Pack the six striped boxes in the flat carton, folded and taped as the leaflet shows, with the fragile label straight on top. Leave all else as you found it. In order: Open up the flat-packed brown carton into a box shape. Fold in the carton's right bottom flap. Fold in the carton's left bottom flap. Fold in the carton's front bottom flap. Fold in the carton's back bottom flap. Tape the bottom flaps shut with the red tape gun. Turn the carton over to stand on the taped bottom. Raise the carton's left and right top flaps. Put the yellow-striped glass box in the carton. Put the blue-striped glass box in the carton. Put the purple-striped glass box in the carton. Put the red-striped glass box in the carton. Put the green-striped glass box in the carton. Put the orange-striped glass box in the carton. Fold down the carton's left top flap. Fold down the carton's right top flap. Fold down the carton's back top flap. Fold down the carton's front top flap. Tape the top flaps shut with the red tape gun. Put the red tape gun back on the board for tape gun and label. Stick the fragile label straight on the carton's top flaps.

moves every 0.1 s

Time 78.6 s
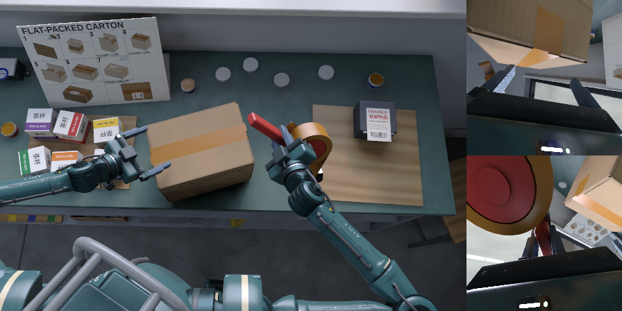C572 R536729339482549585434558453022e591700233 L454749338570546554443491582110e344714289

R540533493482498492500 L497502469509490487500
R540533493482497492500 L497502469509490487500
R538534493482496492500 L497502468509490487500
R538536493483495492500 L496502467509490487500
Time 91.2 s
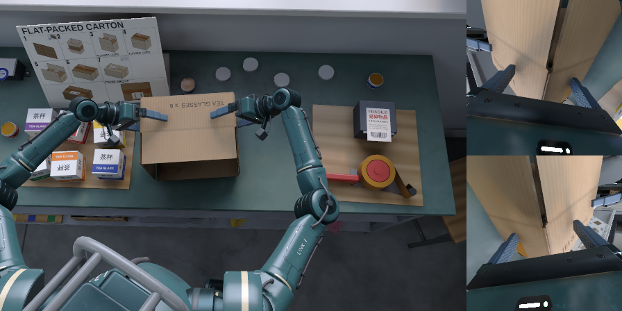C572 R499770365424566500435425492110e554729291 L448768364575566509434575501110e363725300

R493511502495500502500 L504511502495501497500
R494506501 L505507500
R494504500 L506504499
hold
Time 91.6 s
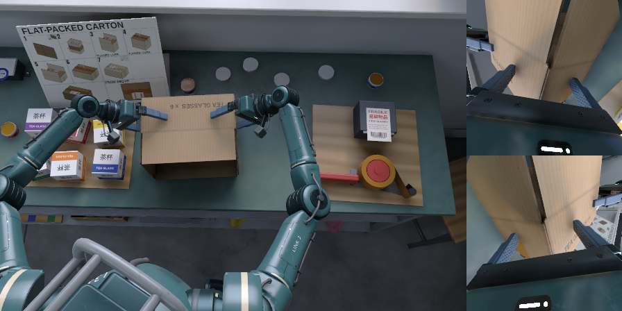C572 R499774366425566497434425497110e550729294 L447772366576565504435576497110e366726301

hold
R498498500 L499500498
R502493500 L492495497500500499500e490496496
R509487496503501500500 L483489494502499500500e479490492
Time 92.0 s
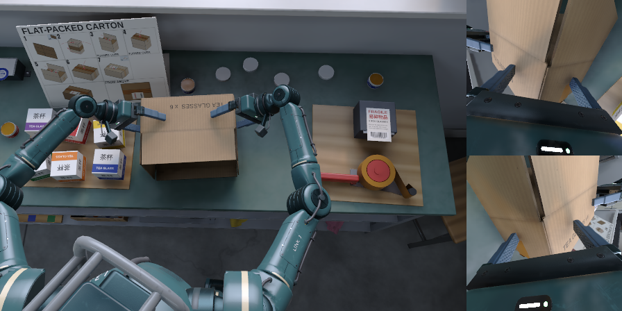C572 R499772366424565497435424496110e551729294 L445770365576565504435576497110e365726300

R515484491506502497500 L477485489505497503500e469487486
R517486483509504495500 L479487481509495506500
R515489477512506493500e544495462 L484490475512494509500
R514492472514507492500e544491457 L488493472513494510500
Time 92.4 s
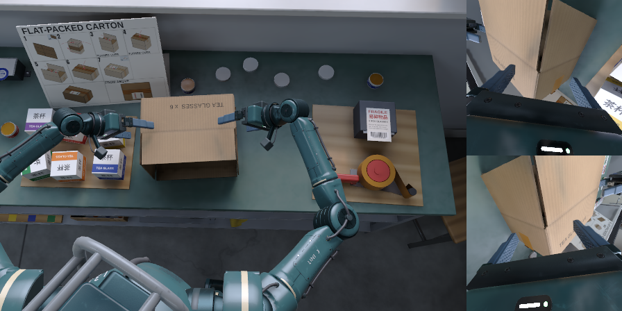C572 R506767358431571512428431490110e566728282 L437765356568571520427569502110e350719293

R512492471515506492500 L490492471513494510500
R511492471515506491500 L490493470513494510500
R511492471514506491500 L490493470514494510500
R511493471514506491500 L491493471514494510500
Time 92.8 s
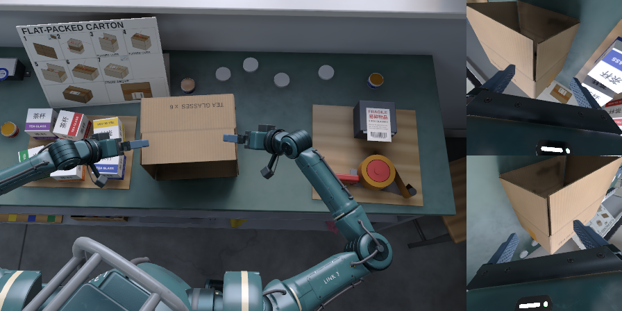C572 R511764346442574535419444484110e580722264 L433762343554574540418556508110e340713284

R511495472515506491500 L492494473514493510500
R507499476515506491500 L495499477514493511500
R502505482514506491500 L498504483515493511500
R498512487514506491500 L502510488515493510500
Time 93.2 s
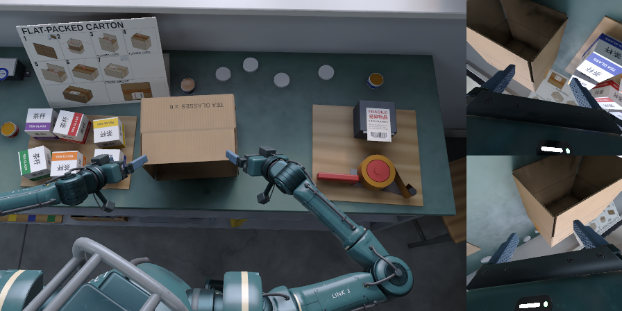C572 R514764337456571556411459481110e587715250 L431763334537571560409540509110e338715281

R495516490514506491500 L505514492514494510500
R494518492515507491500 L507516494514494510500
R494518493515507491500 L508517494515493510500e525528515
R494517493515507491500 L508518493515493510500e529528515
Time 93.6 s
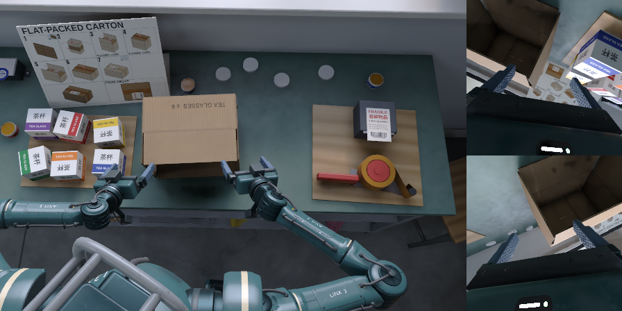C572 R511772333471561574405475483110e586721248 L434770331521561577403525506110e347726286

R494517493515507491500 L508517493514493511500
R495517494515507491500 L507515493514494511500
R494516493516507491500e486533496 L507516492514494511500
R495515492515507491500 L507515492514494510500
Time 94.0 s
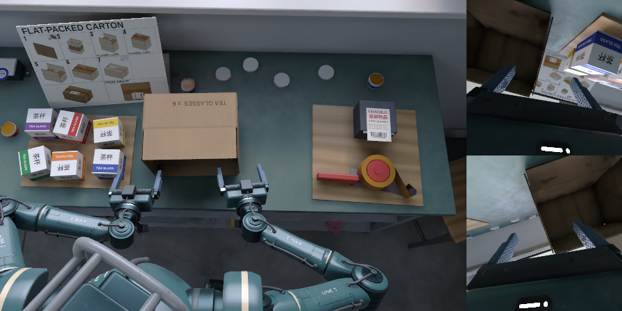C572 R508779329486546588401490489110e581735246 L437777328504546589400509500110e360738291

R495514492514506491500 L507513492513494509500
R496511494510504493500 L505510494510495507500
R497507496507503496500 L503507496506497504500
L501503498503499502500
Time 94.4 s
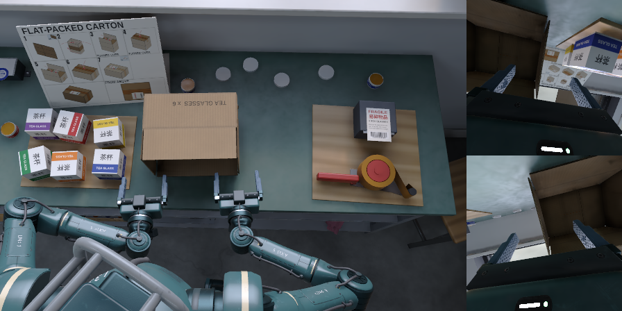C572 R507783327495534594400499495110e576745243 L439781325495534594400500495110e370746291

L500501500
hold
R500500500
R500500500500500499460 L500500500500500500460
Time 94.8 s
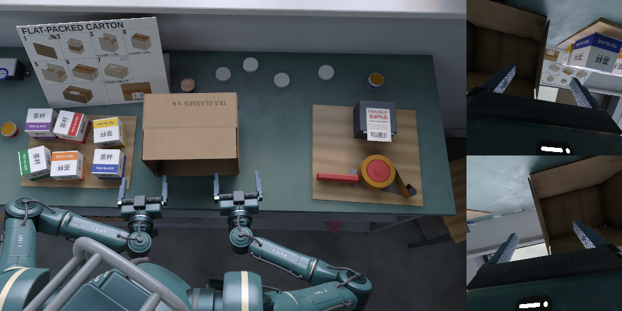C572 R507783327495534594400500495110e576745243 L439781325495534594400500495109e371747291

R500501503500500499460 L500501503500500500460
R500502507500500500460 L500502507500500500460
R501503512500501501460 L500503513500501500460
R501504516500501500460 L500505518500501500460e498493504
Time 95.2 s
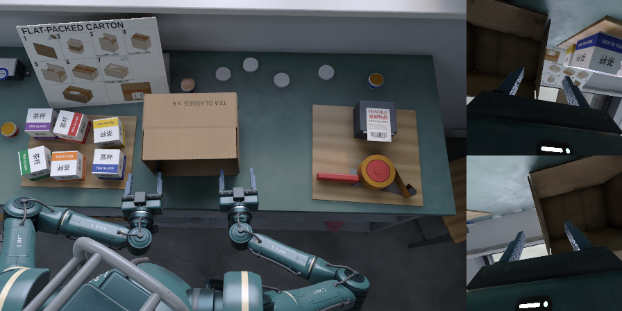C572 R507784331496534594400500496074e575746244 L439782329496534594400500496073e370746291

R502505520500501500461 L500506522499501500462e498492505
R502506521500501500500 L501506523e498493505
R502506520500501500500 L500506521500501500500e498495503
R502505518500501500500 L500505519500502500500e499495503
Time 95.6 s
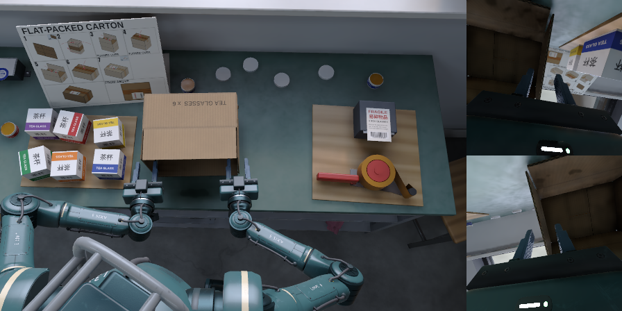C572 R508786339497534594400500497040e572749248 L439785339497534594400500497040e370743293

R501503513 L500504515
R501502508 L500503510
R500501504 L501501504
R500500501
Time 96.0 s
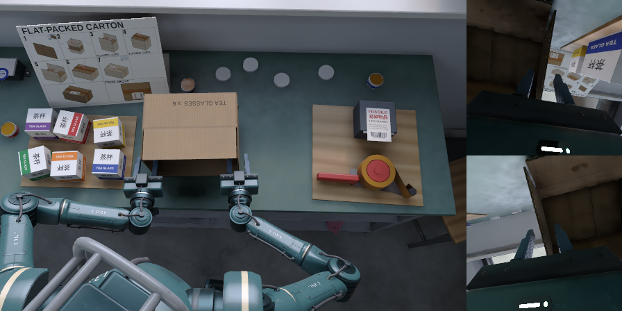C572 R508787343497534594400500497040e570750250 L440786342498534594400500498040e370742293

hold
R500500500500501500500
hold
hold
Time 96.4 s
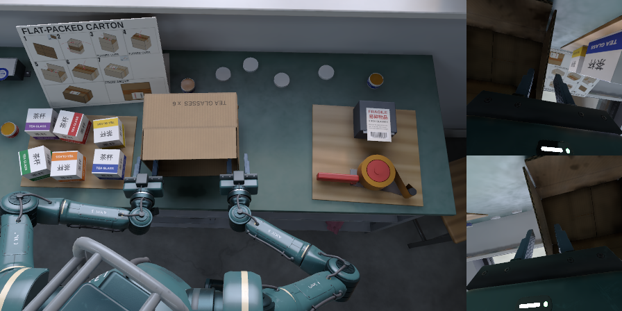C572 R508787343498534594400500498040e570750250 L440786342498534594400500498040e370742293

R500500499500500500460 L500500500500500500460
hold
R500500500
hold
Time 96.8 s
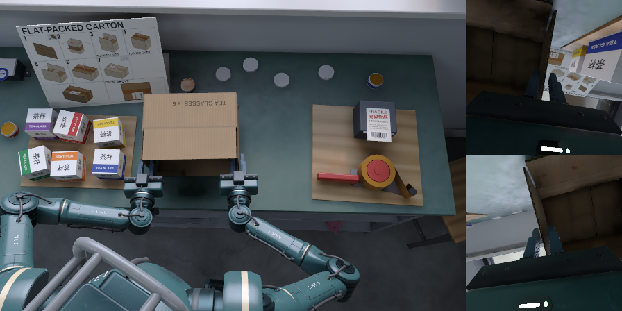C572 R508787342498534594400500498018e570750250 L440786342498534594400500498019e370742293

hold
hold
hold
L498502500500500501500
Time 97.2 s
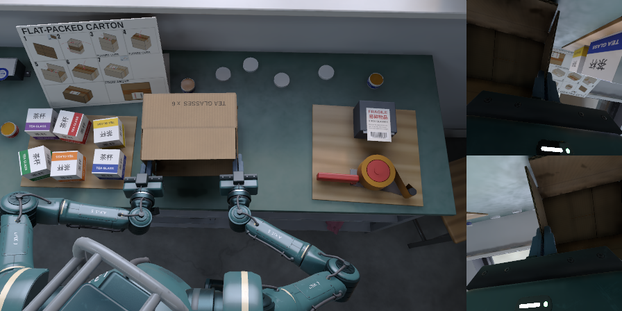C572 R508787342498534594400501498003e570750250 L440785342499534594400502498003e370742293

R500499500 L498501500
R500494500498500501500 L499496500498499502500
R501487500495500502500 L499489499495499502500
R502478501491500502500 L500481498491499502500
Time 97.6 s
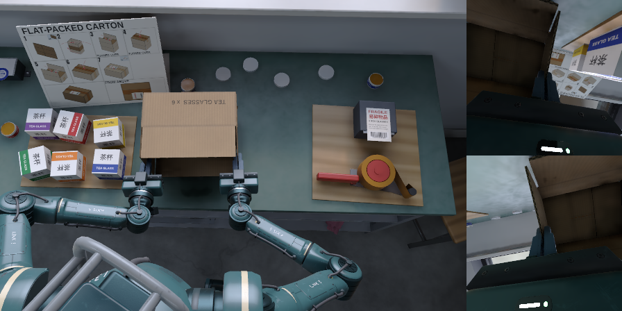C572 R508784342498539592400501497003e571748251 L440782342499539592400502498003e368741294

R503472500487499501500 L501476497487499502500e498483510
R504470499484499501500 L502475496484498502500
R505471499483499501500 L503476495482497502500
R505474499482499502500 L503478494482497502500
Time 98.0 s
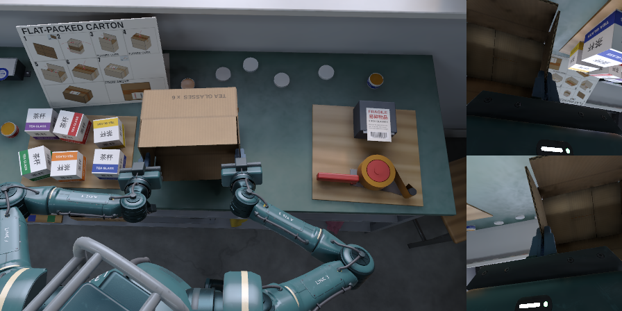C572 R510773342497561579400502494003e576739258 L442771340498560580400503495003e368735297

R505475499482499502500e506476517 L504479494482498502500
R505478500482499501500e503478518 L504481494482498502500
R505480501483499501500 L505484494482498502500
R506483503482499500500 L505486495482498501500
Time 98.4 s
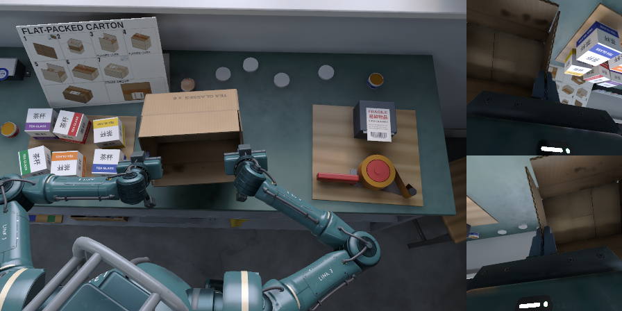C572 R512766341495578563400502491003e577730265 L444763338496577563400502492003e371730301

R505484504482499500500 L505488495481498501500e513488510
R505487504482500500500 L505490496481498501500
R505488505482499500500 L505491496482498500500e511486509
R505491506483499500500 L505494495482498500500e509483509
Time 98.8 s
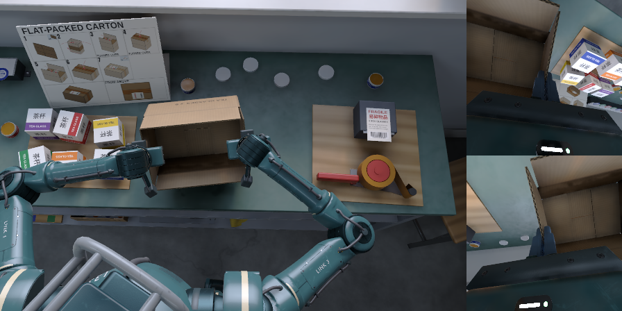C572 R514760342496592539401501486003e573726274 L446759336496592539401502487003e375725305

R505494506483499499500 L505496496482498500500e508483508
R505496507482499499500 L505498496481499499500e508483507
R504498508482500498500 L505500497482499498500e507484506
R502502509483500498500 L504503499482499498500e507488505
